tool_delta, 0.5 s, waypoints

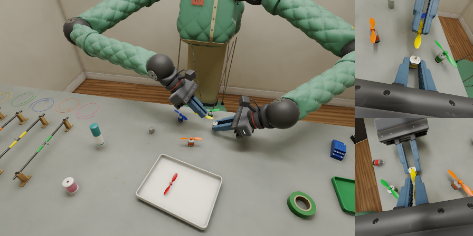R 89 452 511, 69 66 -31, -41 0 -91, 7. L 143 494 490, -76 57 33, 40 0 92, 19. Camera 524, 0 68 73, 100 0 0

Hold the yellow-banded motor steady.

R501497509500500500493 L489500508500501500495
